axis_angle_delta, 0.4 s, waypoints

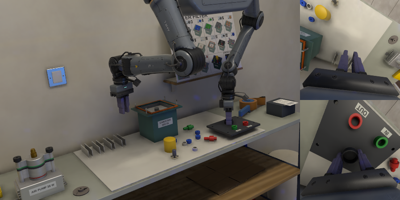R 181 -262 55, 1 0 -100, -71 70 0, 46. L 244 305 239, 1 0 -100, -26 97 0, 16. Base. Camera -977 865 651, 84 -48 -27, -52 -85 -9

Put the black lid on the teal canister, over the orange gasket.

right position: 4.3 8.4 11.5; rotation: 0.70 -0.54 0.47 5.0; gripper: 3.6
left position: 0.0 0.0 0.0
base: 0.0 0.0 0.0
